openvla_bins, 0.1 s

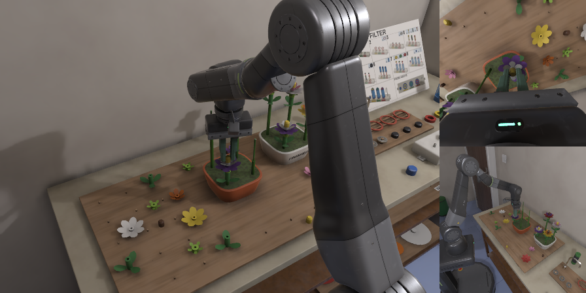R 21 23 986, 0 80 60, -98 11 -15, 15. Base. Camera 794, 0 -80 -60

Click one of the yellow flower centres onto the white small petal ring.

128 128 128 129 128 128 57 128 128 128
